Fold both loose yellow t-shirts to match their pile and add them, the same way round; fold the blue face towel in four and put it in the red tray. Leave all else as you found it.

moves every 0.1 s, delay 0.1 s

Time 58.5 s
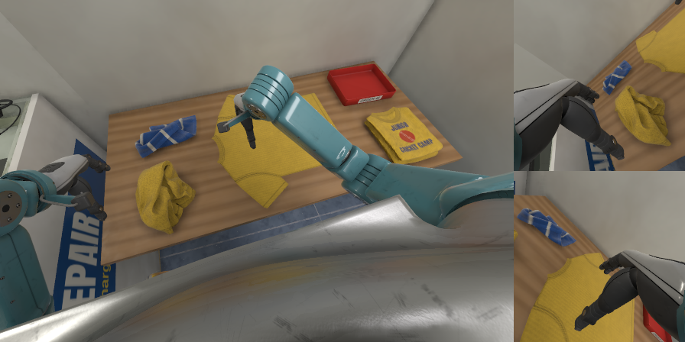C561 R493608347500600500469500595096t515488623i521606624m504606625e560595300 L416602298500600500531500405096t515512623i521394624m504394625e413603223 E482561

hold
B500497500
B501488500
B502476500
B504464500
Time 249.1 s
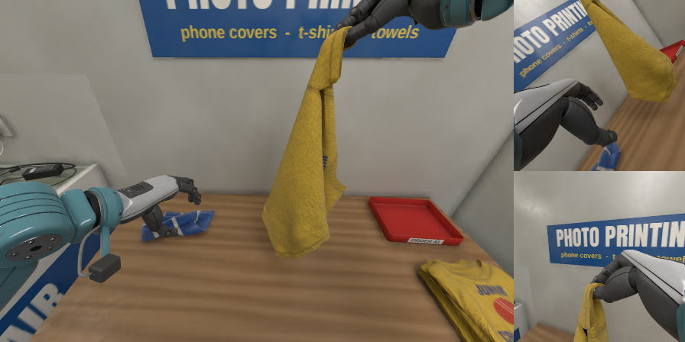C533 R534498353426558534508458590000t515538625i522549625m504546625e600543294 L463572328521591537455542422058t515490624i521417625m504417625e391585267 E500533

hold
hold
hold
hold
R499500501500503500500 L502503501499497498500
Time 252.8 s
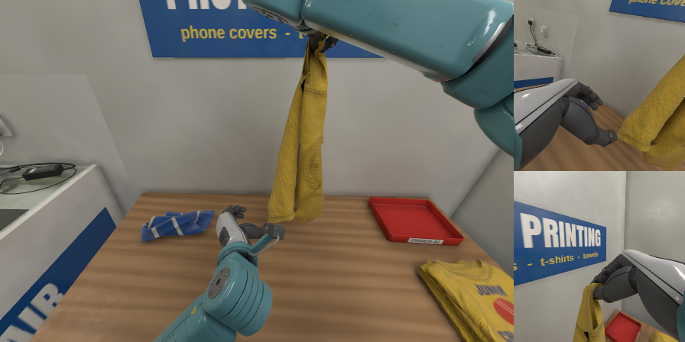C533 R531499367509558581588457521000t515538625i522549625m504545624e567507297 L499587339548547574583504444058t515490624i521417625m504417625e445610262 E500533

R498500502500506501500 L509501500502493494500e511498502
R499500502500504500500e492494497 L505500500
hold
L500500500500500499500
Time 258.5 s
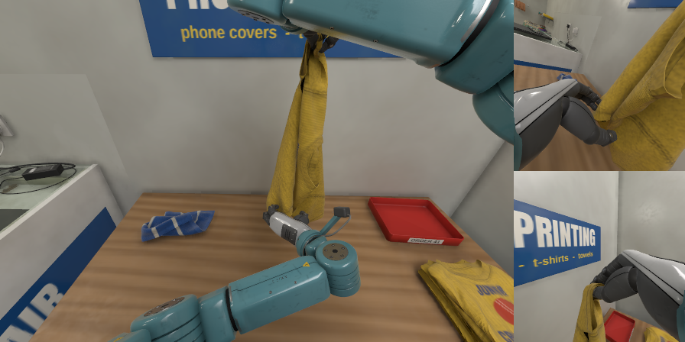C533 R531499368514558580589458515000t515538625i522549625m504545624e564504295 L522597355524542588597500474055t515488624i521419625m504418625e469587282 E500533

Lt500496500i500505500m500505500
L500500500t500496500i500505500m500505500
Lt500496500i500505500m500505500
Lt500496500i500505500m500505500
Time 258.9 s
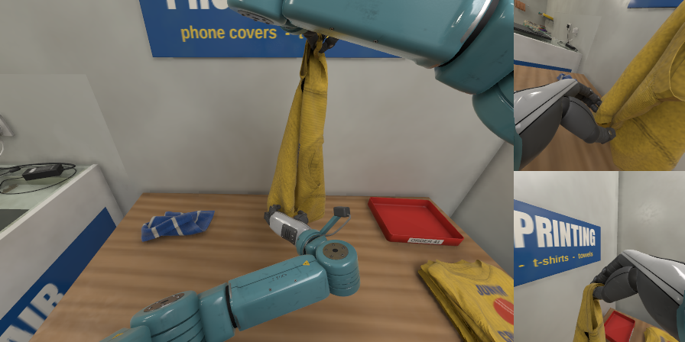C533 R531499368514558580589458515000t515538625i522549625m504545624e564504295 L522597355523542588597500474044t516484624i521425625m504425625e469587282 E500533

Lt500496500i500505500m500505500
Lt499496500i500505500m500505500
Lt499496500i500505500m500505500
Lt500496500i500505500m500505500
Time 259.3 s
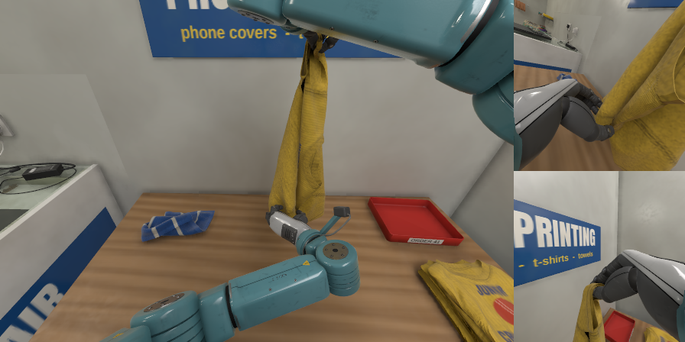C533 R531499368514558580589458515000t515538625i522549625m504545624e564504295 L522597355523542588597500474033t515479624i521431625m504431625e469587282 E500533

Lt500495500i500505500m500505500
Lt500495500i500505500m500505500
Lt500495500i500505500m500505500
Lt500495500i500505500m500505500
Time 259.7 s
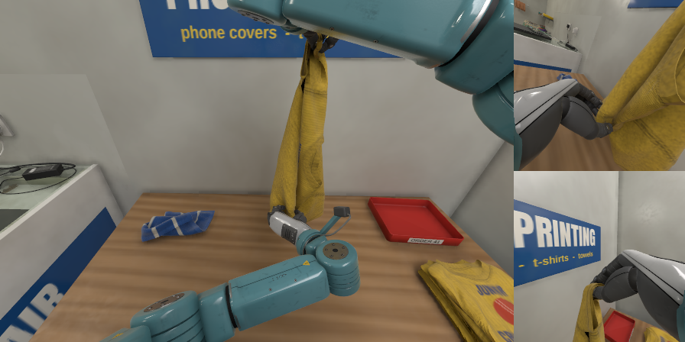C533 R531499368514558580589458515000t515538625i522549625m504545624e564504295 L522597355524542588597500474021t515474625i521437626m504437625e469587282 E500533

Lt500495500i500505500m500505500
Lt500495500i500506500m500505500
Lt500495500i500506500m500505500
Lt500495500i500506500m500505500
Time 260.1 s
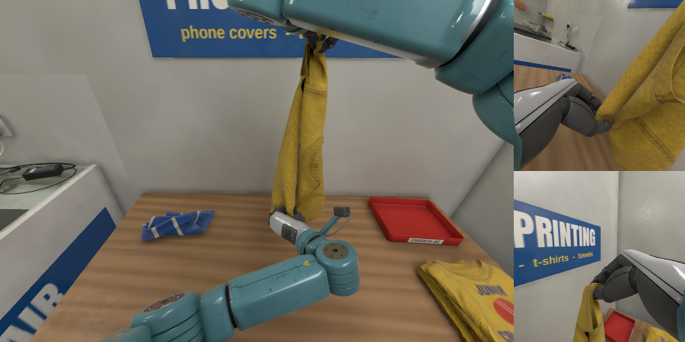C533 R531499368514558580589458515000t515538625i522549625m504545624e564504295 L522597355524542588597500474009t515468625i521444626m504443625e469587282 E500533

Lt500495500i500506500m500505500
Lt500495500i500506499m500505500
Lt500494500i500507499m500506500
Lt500493499m500506499
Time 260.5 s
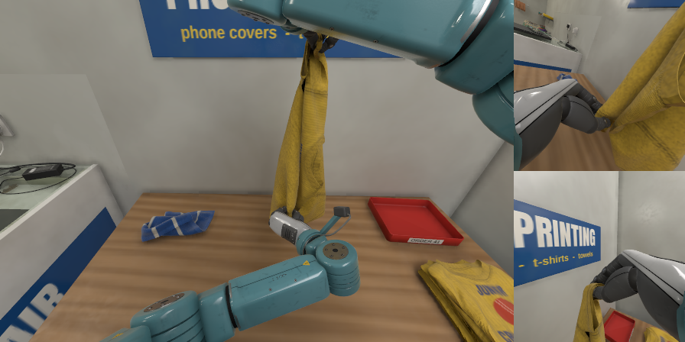C533 R531499368514558580589458515000t515538625i522549625m504545624e564504295 L522597355523542588597500474001t515465625i521448626m504449626e469587282 E500533

Lt500492498m500503499
Lt502477492i498515494m501507496
Lt504465484i497523489m501511494
Lt505460479i495526486m501513492
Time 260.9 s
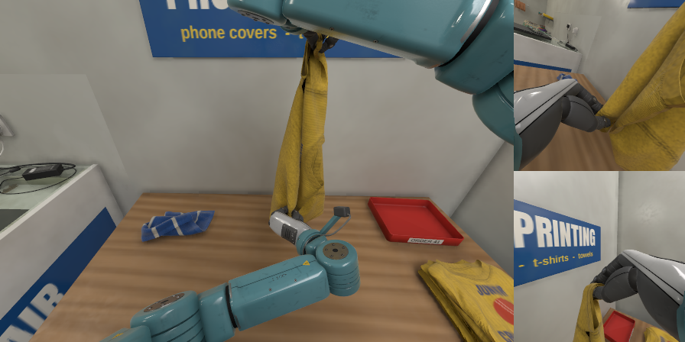C533 R531499368514558580589458515000t515538625i522549625m504545624e564504295 L522597355524542588597500474000t516464625i523450626m504452625e469587282 E500533

hold
hold
Le499496504
L501500501
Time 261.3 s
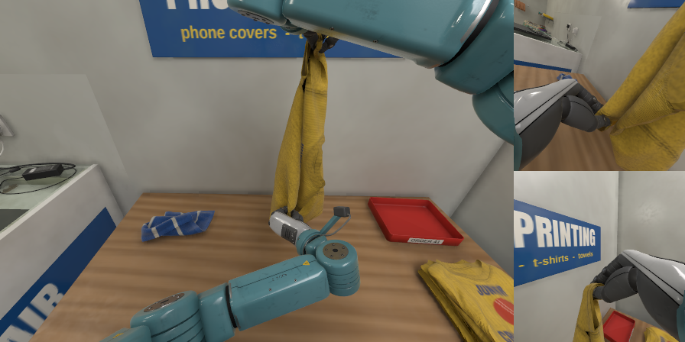C533 R531499368514558580589458515000t515538625i522549625m504545624e564504295 L522597355524542588597500474000t516463625i522449626m505453625e469587283 E500533

Le499494506
hold
Le498495505
L500499500
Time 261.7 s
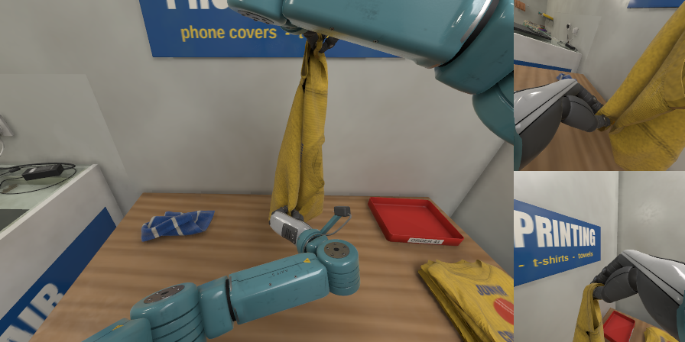C533 R531499368514558580589458515000t515538625i522549625m504545624e564504295 L522597356524542588597500474000t516463625i522449626m505453625e469585284 E500533

L500499501e499495505
Le499495505
hold
Le500495503
